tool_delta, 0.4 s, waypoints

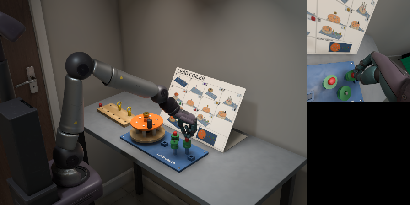R 107 823 1358, 0 100 0, 100 0 5, 0, tips 15 40 125, 24 51 126, 7 51 126, -10 41 66, -21 39 60. Base. Camera 1733, -2 44 90, 100 5 0

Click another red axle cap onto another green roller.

R500499514t501507498i499496498m499496498r500500496l501501496 B500500500
